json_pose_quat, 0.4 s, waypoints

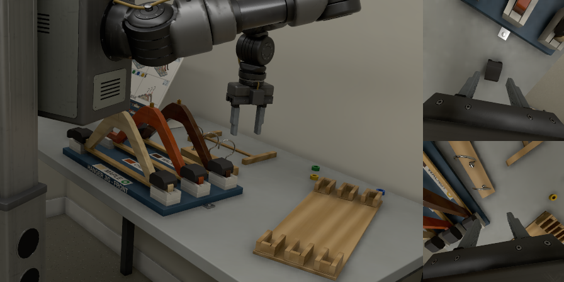R 401 -360 963, 0 0 -100, 74 -67 0, 58. L 425 178 887, 0 1 -100, -99 17 0, 58. Base. Camera -892 -789 1359, 88 36 -30, 40 -91 9
{"right": {"position": [0.401, -0.360, 0.963], "rotation": [0.000, 0.914, 0.407, -0.001], "gripper": 0.058}, "left": {"position": [0.425, 0.178, 0.887], "rotation": [0.001, -0.645, 0.764, 0.003], "gripper": 0.058}, "base": [0.000, 0.000, 0.000]}

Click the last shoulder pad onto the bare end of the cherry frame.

{"left": {"position": [0.427, 0.179, 0.839], "rotation": [0.001, -0.645, 0.764, 0.002]}}
